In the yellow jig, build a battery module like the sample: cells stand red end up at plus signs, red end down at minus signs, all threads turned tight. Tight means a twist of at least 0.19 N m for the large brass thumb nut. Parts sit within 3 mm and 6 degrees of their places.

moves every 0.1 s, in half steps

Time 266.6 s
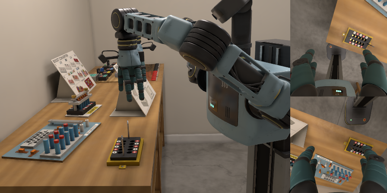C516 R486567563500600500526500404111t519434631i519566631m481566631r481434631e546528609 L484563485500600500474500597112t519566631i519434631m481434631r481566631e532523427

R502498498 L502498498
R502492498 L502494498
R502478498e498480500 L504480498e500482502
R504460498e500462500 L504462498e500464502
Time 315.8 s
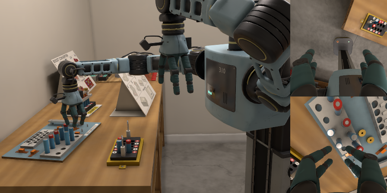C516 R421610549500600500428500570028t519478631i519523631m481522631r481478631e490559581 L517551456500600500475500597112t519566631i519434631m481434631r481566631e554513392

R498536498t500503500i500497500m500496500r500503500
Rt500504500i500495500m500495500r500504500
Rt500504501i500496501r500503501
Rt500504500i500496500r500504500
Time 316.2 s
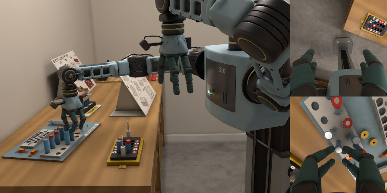C516 R420614549500600500428500570016t519484631i519517631m481515631r481484631e490561581 L516551456500600500475500597112t519566631i519434631m481434631r481566631e554513392

Rt500501499i500498499m500498499
Rt500505498i500491497m500493497r500507497
R502492500t500509496i500486494m500487494r500513494
R502484500t500510496i500485493m500487494r500513494
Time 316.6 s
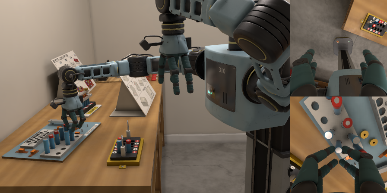C516 R420614549500600500428500570013t519485630i519515631m481506628r481492628e490561581 L516551456500600500475500597112t519566631i519434631m481434631r481566631e554513392

R502470500t500511496i500484494m500490496r500510496
R506460497
R525454489i500485494
R549450475
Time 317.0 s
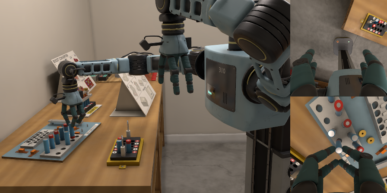C516 R422608548500600500428500570012t519486630i519515631m481505628r481493628e490559581 L516551456500600500475500597112t519566631i519434631m481434631r481566631e554513392

R577446460500498500500e518478540
R600444448e523482545
R619448438500496500500e527484547
R632454434
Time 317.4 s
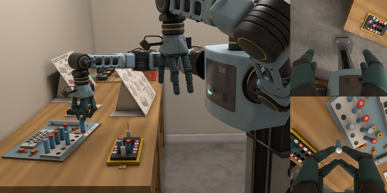C516 R436600540499600500427499569012t519486630i519515631m481505628r481493628e494556589 L517551457500600500475500597112t519566631i519434631m481434631r481566631e554513392

R638462430500496498500
R642468429
R643476427500496496500
R643480427
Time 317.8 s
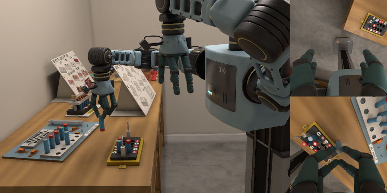C516 R458595528498600500426499567012t519486630i519515631m481505628r481493628e497555593 L517551456500600500475500597112t519566631i519434631m481434631r481566631e554513392

R636492430
R626502435498498498500
R606510447
R585514459498498498500
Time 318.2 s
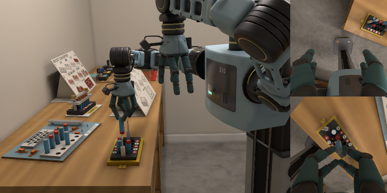C516 R477595519499600500425499566012t519486630i519515631m481505628r481493628e496555592 L517551456500600500475500597112t519566631i519434631m481434631r481566631e554513392

R555512474
R532508485
hold
hold
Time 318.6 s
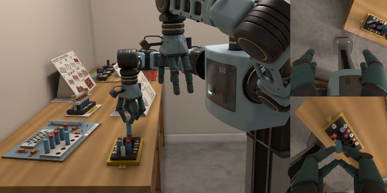C516 R482597516499600500425500566012t519486630i519515631m481505628r481493628e495556590 L517551456500600500475500597112t519566631i519434631m481434631r481566631e554513392

hold
Rt500509497i500483493
R500508500
R498524500
R498548500
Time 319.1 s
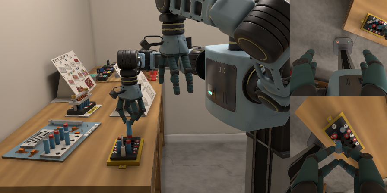C516 R482598516500600500425500566013t519486630i519515631m481505628r481493628e495556590 L517551456500600500475500597112t519566631i519434631m481434631r481566631e554513392

R498572500
R500576500
R502562500500498500500
R504544500
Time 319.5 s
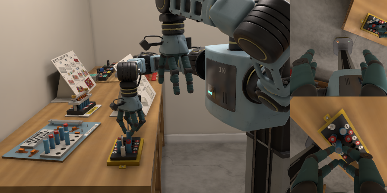C516 R481609516500600500425500566013t519486630i519515631m481505628r481493628e496561591 L516551456500600500475500597112t519566631i519434631m481434631r481566631e554513392

R504534498
R504526498
R504516498
hold
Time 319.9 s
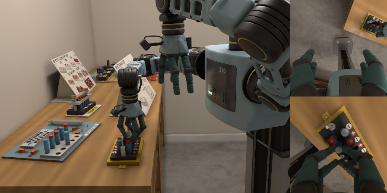C516 R481614516500600500424500565013t519486631i519515631m481505628r481493628e496563591 L517551456500600500475500597112t519566631i519434631m481434631r481566631e554513392

hold
R502500500
hold
Rt500507498i500488495m500495498r500505498
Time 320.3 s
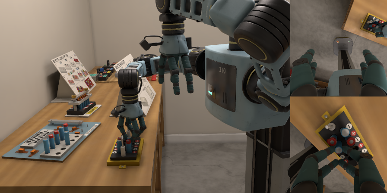C516 R481614516500600500424500565013t519485631i519515631m481506628r481493628e496563591 L517551456500600500475500597112t519566631i519434631m481434631r481566631e554513392

Rt500502499i500496498m500498499r500502499
R502498500t500499500i500501500m500501500r500499500
Rt500497500i500503500m500503500r500497500
R502494500t500496500i500504500m500504500r500496500
R502476500i500503500
R498458500t500499500i500501500m500506501r500496501e496476500
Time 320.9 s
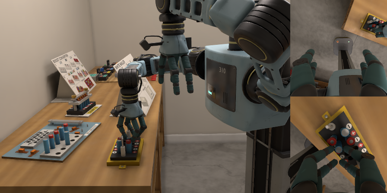C516 R481613516500600500424500565021t519481631i519519631m481509628r481489628e496562591 L517551456500600500475500597112t519566631i519434631m481434631r481566631e554513392

R481450506500502500500m500507502r500494502e496476498
R456452515t500499500m500507502r500493502e498476500
R427460526t500499500m500506502r500494502
R402466536500502500500i500501500
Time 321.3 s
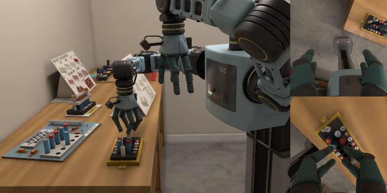C516 R476606518500600500425500566022t519481631i519519631m481516630r481483630e496559591 L517551456500600500475500597112t519566631i519434631m481434631r481566631e554513392

R383472544m500503501
R372480549500504502500
R366488552r500499500
R362496552502504502500
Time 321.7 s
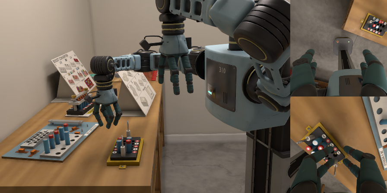C516 R456602525501600499426501567023t519480631i519520631m481519631r481481631e495557590 L517551456500600500475500597112t519566631i519434631m481434631r481566631e554513392

R360504553
R362510552502504502500
R368520550
R379526545
